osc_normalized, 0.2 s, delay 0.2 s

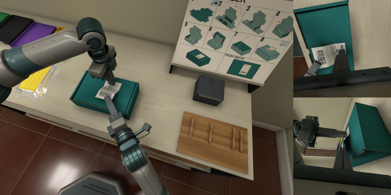R 635 -49 105, 69 71 -15, -12 -10 -99, 0. L 725 -26 92, 0 0 -100, 100 2 0, 0. Base. Camera 446 -273 629, 42 12 -90, 29 -96 0

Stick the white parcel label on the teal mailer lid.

[0.000, 0.000, 0.000, 0.000, 0.000, 0.000, 0.76, 0.000, 0.000, 0.000, 0.000, 0.000, 0.000, 1.00, 0.000, 0.000, 0.000]
